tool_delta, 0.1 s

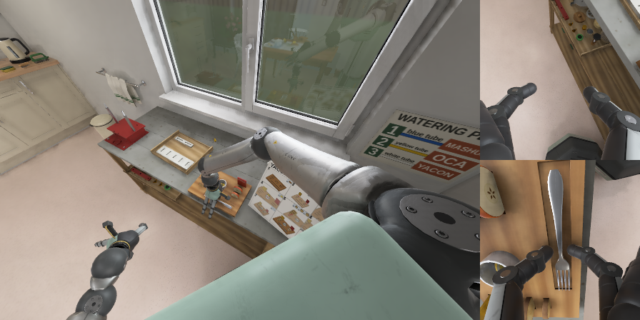R -125 819 401, 2 100 4, -47 5 -88, 17, tips 0 -18 145, 23 102 130, 0 17 146, -23 98 133. L -439 683 191, -39 74 55, 82 0 57, 62, tips 0 41 145, 23 -102 129, 0 -39 147, -23 -102 129. Base. Head -25 50. Camera 1631, 0 77 64, 100 0 0

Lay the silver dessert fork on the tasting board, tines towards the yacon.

R503499466504498500517t500491500i500500500m500509500r500504497 L500500500500500500501t500500500i500500500m500500500r500500500 B500500500
